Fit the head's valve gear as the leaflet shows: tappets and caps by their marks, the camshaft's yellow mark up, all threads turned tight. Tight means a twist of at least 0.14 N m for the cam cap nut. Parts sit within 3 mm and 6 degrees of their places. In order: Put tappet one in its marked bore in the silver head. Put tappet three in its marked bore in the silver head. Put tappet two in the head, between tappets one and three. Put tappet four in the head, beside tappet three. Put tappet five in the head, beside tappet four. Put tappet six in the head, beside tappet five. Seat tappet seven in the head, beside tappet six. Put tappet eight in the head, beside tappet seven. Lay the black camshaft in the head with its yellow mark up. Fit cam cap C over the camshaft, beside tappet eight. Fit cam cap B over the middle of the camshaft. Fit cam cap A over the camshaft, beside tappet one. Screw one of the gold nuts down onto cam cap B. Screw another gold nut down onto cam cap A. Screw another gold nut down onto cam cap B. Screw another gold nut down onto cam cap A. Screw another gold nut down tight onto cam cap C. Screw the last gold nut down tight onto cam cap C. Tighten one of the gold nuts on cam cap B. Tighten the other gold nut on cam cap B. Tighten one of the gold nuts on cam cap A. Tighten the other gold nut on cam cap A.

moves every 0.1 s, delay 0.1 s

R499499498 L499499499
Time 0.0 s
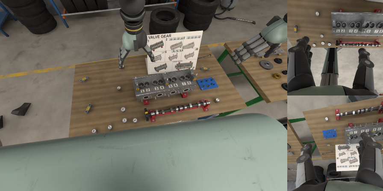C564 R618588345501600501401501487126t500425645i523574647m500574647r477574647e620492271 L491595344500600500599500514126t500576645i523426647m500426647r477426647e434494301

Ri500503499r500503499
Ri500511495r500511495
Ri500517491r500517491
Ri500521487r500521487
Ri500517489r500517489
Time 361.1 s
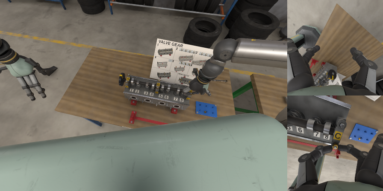C564 R571647328500600500599500514011t500485629i523602630m500514631r477602629e630548297 L373615329500600500470500595083t500552645i523398630m500451646r477398629e361528259

R500499499500502500500t500499500
R500500499500508500500t500500498m500495497r500499502
R500500499500517500500t500501498i500497502m500494497r500497503
R500500499501533500500t500502498i500496504m500493497r500495504
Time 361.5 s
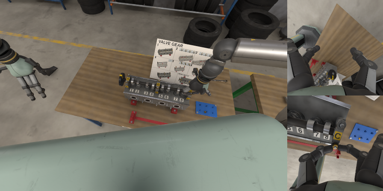C564 R571647328500600499600500509009t500485629i523602630m500513631r477602629e630548297 L373615329500600500470500595083t500552645i523398630m500451646r477398629e361528259

R500499498501548500500i500495504r500494505e500499501
R500499498500555500500i500494505r500494505
R500500499500556500500t500502499r500494504
R500500499500555500500t500503499i500495504m500493497r500494505
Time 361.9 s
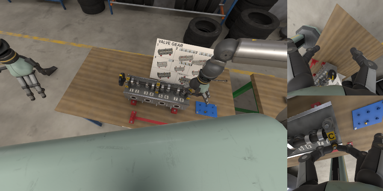C564 R571647328500600500585500447008t500486628i523597634m500512631r477597634e630548297 L373615329500600500470500595083t500552645i523398630m500451646r477398629e360527259

R500500499500555500500t500504498i500496503m500492496r500494504
R500500499499556500500m500491495r500494504e498500503
R500500500499556499500t500505498i500497502m500490495r500497502
R500500500500556499500i500497502r500496502
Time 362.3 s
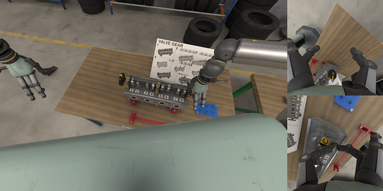C564 R571647328499600500519500402008t500486628i523592638m500511631r477589639e631549296 L373615329500600500470500595083t500552645i523398630m500451646r477398629e360527260

R500500499500556500500t500506497i500496503m500489494r500496502
R501500499500556500500i500496503
R501500499500556499500i500497502r500495503e500498502
R501500499500556499500i500500499r500495503
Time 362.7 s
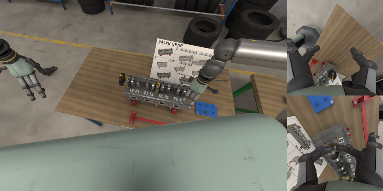C564 R571647328500600500431500427008t500486628i523588641m500511631r477585642e631550296 L373615329500600500470500595083t500552645i523398630m500451646r477398629e361528259

R501500499500553500500t500504498i500501499m500492496r500496502
R501500499500540500500t500501499i500502499m500497498r500501499
R501500499500525500500t500499500m500501500r500504498
R501500498500512500500r500504498
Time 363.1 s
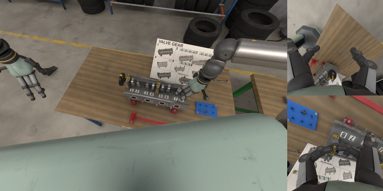C564 R571647328500600500402500482008t500486628i523585643m500511631r477581644e631550296 L373615329500600500470500595083t500552645i523398630m500451646r477398629e361527259

Rt500498500m500501500
Rm500501500
R500499499500500500500t500496500m500504500
Rm500505500
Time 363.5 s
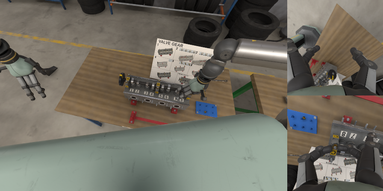C564 R571647328500600500400500493011t500484628i523587641m500513631r477584642e631551296 L373615329500600500470500595083t500552645i523398630m500451646r477398629e361527259

Ri500502499m500505500r500501499
Ri500506496m500503500r500509494
R500500499500499500500i500511491m500501500r500513491
R500499500500492500500r500513491
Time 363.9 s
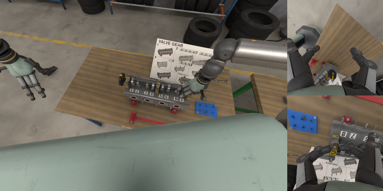C564 R571647328500600500400500493018t500481628i523590639m500518631r477588640e631550296 L373615329500600500470500595083t500552645i523398630m500451646r477398629e361527259

R501498500500483501500t500499501i500505496r500510493
R501498500500467501500i500505496r500507495
R501499499501452500500e499496502
R500499499501445500500
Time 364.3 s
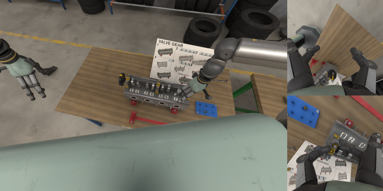C564 R571646328500600500410499457019t500480629i523595636m500518631r477602630e631550296 L373615329500600500470500595083t500552645i523398630m500451646r477398629e361527259

R500499499500444500500i500504497r500501499
R500500499500445500500i500504497
R500500499500445501500i500504497
R501499499500444501500i500504496r500502498e499496502
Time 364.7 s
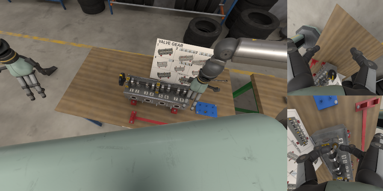C564 R571646328500600500471500404020t500480629i523598633m500518631r477601631e631550296 L373615329500600500470500595083t500552645i523398630m500451646r477398629e361527259

R501499499501444500500i500504496
R500499499501444500500i500503497
R500499499500444500500
R501499499500444500500
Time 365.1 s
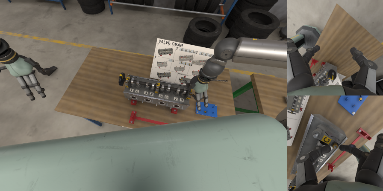C564 R571646328500600500552500415020t500480629i523602629m500518631r477601631e631548296 L373615329500600500470500595083t500552645i523398630m500451646r477398629e361527259

R501500499500444501500e499496502
R501500498500444501500
R500499499501447501500t500502500m500498500r500502498
R500501499501460500500t500505500m500495500
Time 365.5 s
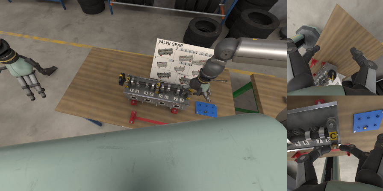C564 R571646328500600500598500481020t500480629i523602629m500518631r477601631e630548296 L373615329500600500470500595083t500552645i523398630m500451646r477398629e361527259

R500502499500475500500m500495500
R500501499500488500500t500504500m500495500
Rt500504500m500495500
Rm500499500
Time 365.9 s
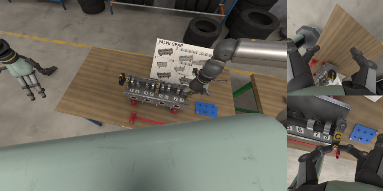C564 R571647328500600500599500514010t500485629i523602629m500513631r477600631e630548297 L373615329500600500470500595083t500552645i523398630m500451646r477398629e361527259

R500500499500502500500t500499499m500498499
R500500499500508500500t500501498i500498502m500494497r500501499
R500500499500517500500t500503497i500494505m500490495r500497502
R500500499500533500500t500505497m500490494r500494505
